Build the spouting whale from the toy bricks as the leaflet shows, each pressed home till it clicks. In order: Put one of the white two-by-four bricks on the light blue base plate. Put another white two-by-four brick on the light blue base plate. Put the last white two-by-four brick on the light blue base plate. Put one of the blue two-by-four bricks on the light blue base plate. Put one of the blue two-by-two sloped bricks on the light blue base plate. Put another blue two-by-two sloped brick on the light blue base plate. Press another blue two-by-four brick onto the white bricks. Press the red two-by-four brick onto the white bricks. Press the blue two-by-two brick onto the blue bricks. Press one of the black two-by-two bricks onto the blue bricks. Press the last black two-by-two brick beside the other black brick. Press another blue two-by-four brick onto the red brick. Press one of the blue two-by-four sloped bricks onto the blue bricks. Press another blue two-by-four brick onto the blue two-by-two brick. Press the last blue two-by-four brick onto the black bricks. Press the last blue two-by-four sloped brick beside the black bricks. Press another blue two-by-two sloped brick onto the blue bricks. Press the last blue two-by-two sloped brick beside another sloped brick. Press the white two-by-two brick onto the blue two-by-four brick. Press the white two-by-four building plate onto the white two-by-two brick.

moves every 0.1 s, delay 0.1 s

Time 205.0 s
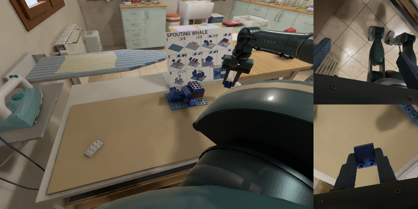C543 R582597389500600500411500545030e595533316 L396551230499600500572500569110e396500154 E455543

R453491500499486499500
R448498501499485500500
R447500501500485500500
R447500500500485500500
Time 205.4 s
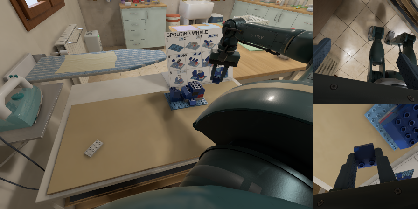C543 R563593389500600500404500527030e593535319 L396551230499600500572500569110e396500154 E455543

R447500500500485500500
R448500500500485501500
R448500500500485501500
R447500500500485500500
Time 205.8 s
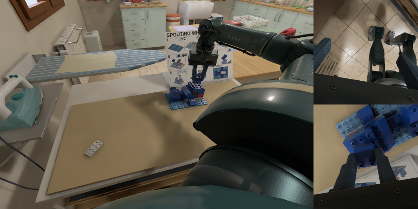C543 R541593390500600500400500505030e586539328 L396551230499600500572500569110e396500154 E455543

R450501500500486500500
R457502500500487500500
R467504500500490500500
R477508500501492500500
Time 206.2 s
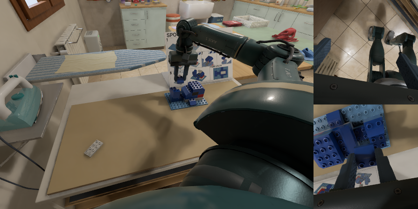C543 R522593390500600500401500485030e576546337 L396551230499600500572500569110e396500154 E455543

R487508500501495500500
hold
hold
hold
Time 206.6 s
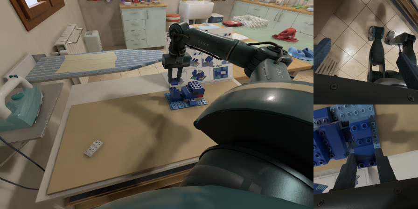C543 R517596390500600500402500480030e572548339 L396551230499600500572500569110e396500154 E455543

hold
R500508500499500500500
R500515500
R500516499
R500512498
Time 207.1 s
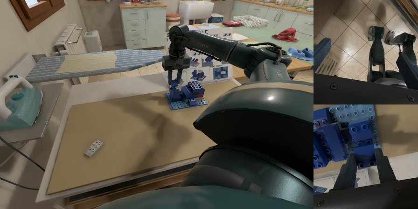C543 R517599390500600499402500480030e572548339 L396551230499600500572500569110e396500154 E455543

R501508498
R501507500
R500509500
R500512500
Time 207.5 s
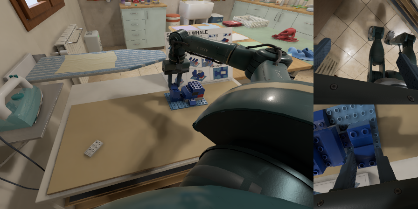C543 R517603389500600499402500480030e572549339 L396551230499600500572500569110e396500154 E455543

R500512500
hold
hold
R500505500
R500501500500500500511
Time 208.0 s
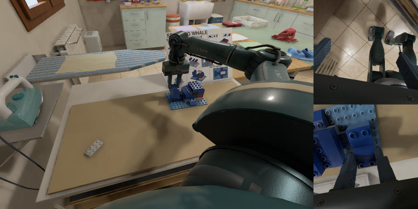C543 R517604390500600500402500480030e572549339 L396551230499600500572500569110e396500155 E455543

R500500500
hold
hold
R500498500
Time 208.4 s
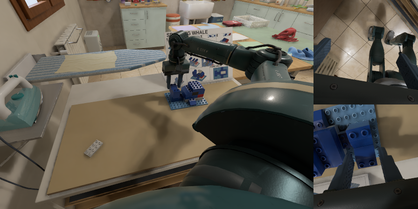C543 R517604389500600500402500480041e572549338 L396551230499600500572500569110e396500154 E455543

R500490500
R503481499500499500500
R516479494500498500500
R531483489500497500506
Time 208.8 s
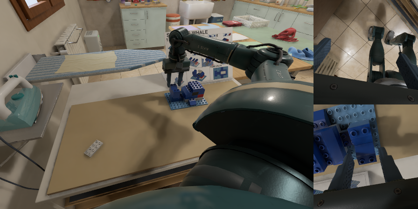C543 R518600389500600500402500479041e573548338 L396551230499600500572500569110e396500154 E455543

R544490485500496500500
R549496482500495500500
R551499481500495500500e535477467
R552500481500496500500
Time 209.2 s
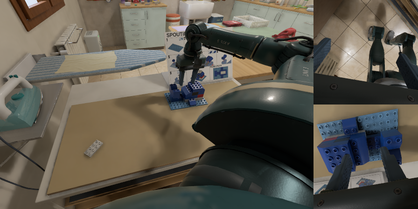C543 R534595383500600500403500474047e585540329 L396551230499600500572500569110e396500154 E455543

R552500482499496500500
R552501481499495500500
R551501481500495500500
R551501481500496500500
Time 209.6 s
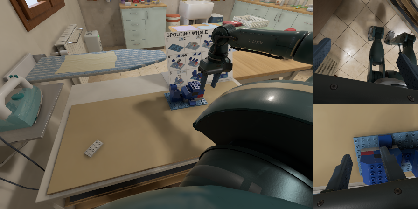C543 R555595375500600500405500467047e597531313 L396551230499600500572500569110e396500154 E455543

R551500482500496500500
R552501482500495500500e512492467
R552505481500495500500e511496467
R550509482500496500500e508498473
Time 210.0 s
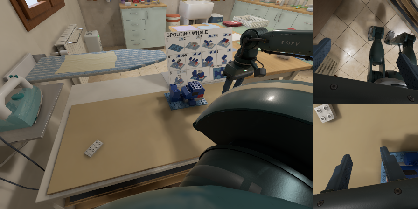C543 R577595367500600500408500461047e603525298 L396551230499600500572500569110e396500154 E455543

R542514485500496499500e505499480
R533519488500497499500
R521520492500497500500
R510518496
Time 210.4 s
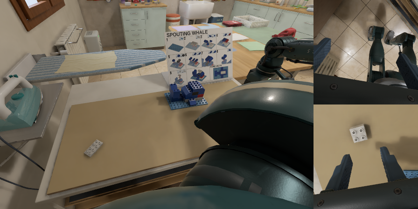C543 R594600360500600500410500456047e605524288 L396550230499600500572500569110e396500154 E455543

R503511499
hold
hold
R500500500
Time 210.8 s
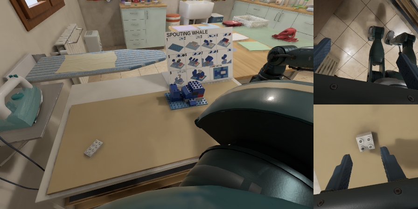C543 R597605359500600500411500454047e605525288 L396550230499600500572500569110e396500154 E455543

R500503500500500500497
R500514499500499499497
R500525499500498499500
R500527499500498500500
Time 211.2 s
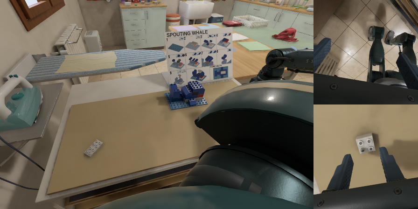C543 R597609359500600500411500454044e605526289 L396550230499600500572500569110e396500154 E455543

R501522500500499500495
R500515499e500506505
R500510499e501506501
R500505500
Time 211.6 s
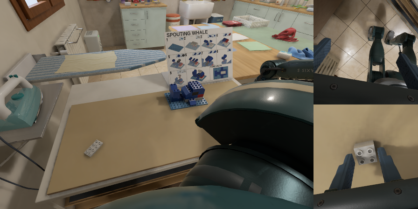C543 R597617358500600500412500452039e605528292 L396551230499600500572500569110e396500154 E455543

hold
hold
R500500500500500500480
hold
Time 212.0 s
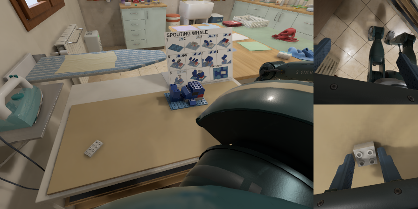C543 R597618359500600500412500452039e605529292 L396551230499600500572500569110e396500154 E455543

hold
hold
R500498500
R500489500
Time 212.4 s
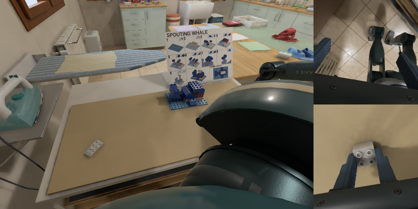C543 R597618359500600500412500452030e605529292 L396551230499600500572500569110e396500154 E455543

R500479500500499500500
R499471500500494500500
R495468502500487500500
R489467506500483500500
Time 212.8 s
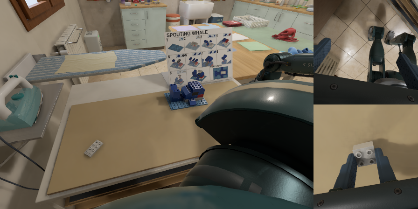C543 R597609359500600500415500447030e605527290 L396551230499600500572500569110e396500154 E455543

R483467510500481500500e499499503
R476472513499481500500
R470478516500480500500
R467485518500480500500
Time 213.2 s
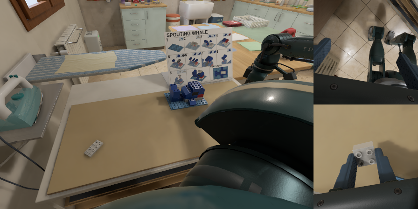C543 R589596363500600500432500426030e605526291 L396551230499600500572500569110e396500154 E455543

R466489519500480500500
R465493519500481500500
R464496520500481500500
R464498520500481500500e489514529
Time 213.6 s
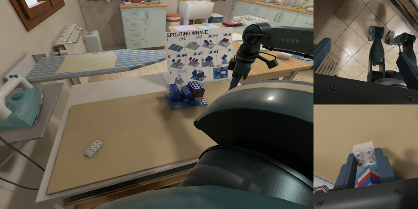C543 R574592371500600500456500410030e602527301 L396551230499600500572500569110e396500154 E455543

R465499520500480500500
R465500520501480501500
R464501519500481500500
R464500519500481500500
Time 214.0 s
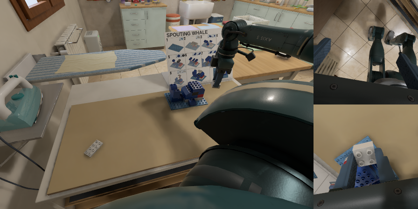C543 R560592380500600500484500401030e597532313 L396551230499600500572500569110e396500154 E455543

R464500520501481500500
R468501518501483500500
R473503515500485500500
R481506510500488500500
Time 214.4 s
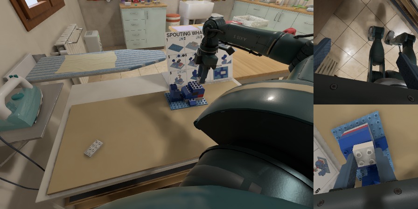C543 R544593389500600500512500401030e587539327 L396551230499600500572500569110e396500154 E455543

R489508506501492500500
R495506503501496500500
hold
hold
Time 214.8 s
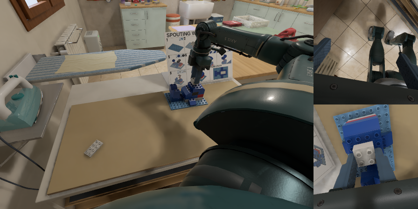C543 R541595390500600500520500402030e585541329 L396551230499600500572500569110e396500154 E455543

hold
R500504499499500500500
R499508499
R498508500
R499507500
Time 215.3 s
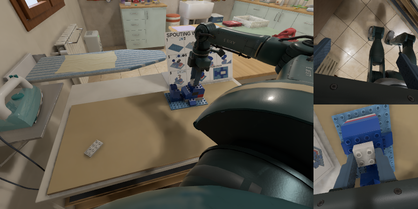C543 R541597390500600499520499402030e585541329 L396551230499600500572500569110e396500154 E455543

R500510500
R500514500
R500515500
hold
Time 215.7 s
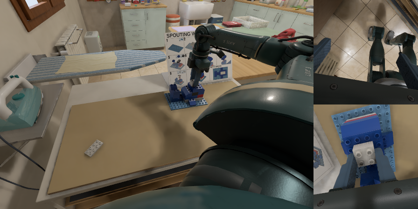C543 R541597391499600500520500402030e585541330 L396551230499600500572500569110e396500155 E455543

R500515500
hold
R500514500
R500509500
R500503500
R499502499
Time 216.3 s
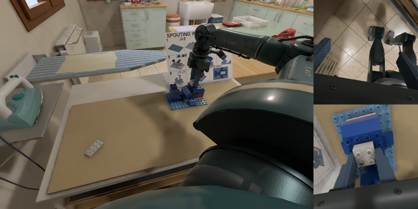C543 R541597391499600500520500402030e585541330 L396551230500600500572500569110e396500155 E455543

R498502499
hold
R500502500
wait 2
R500506500
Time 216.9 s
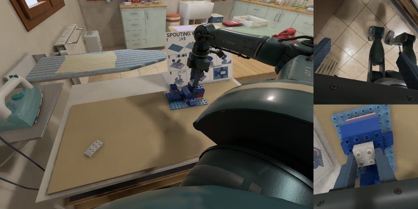C543 R541597390500600500520500402030e585541329 L396551230499600500572500569110e396500154 E455543

R500510500
R500511500
R500511500
hold
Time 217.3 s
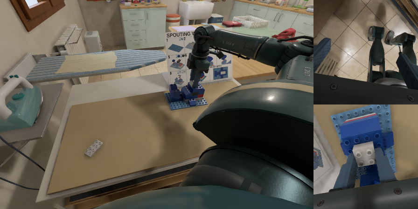C543 R541598391500600500520500402030e585541330 L396551230499600500572500569110e396500155 E455543

R500512500
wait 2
R500506500
R500501500499499500511
hold
R500500500500500500500
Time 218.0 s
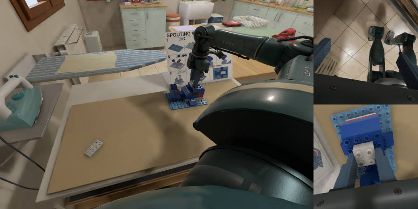C543 R541598390500600499520499402032e584541330 L396551230499600500572500569110e396500154 E455543

hold
R500497500
R499489500
R496481497501498500500
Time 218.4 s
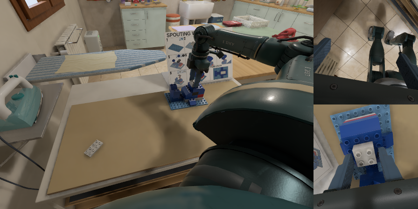C543 R541598390500600499520499402041e584541329 L396551230499600500572500569110e396500154 E455543

R484480488501495500500
R470485478500493500506
R458492471499491500500
R454497468500489500500
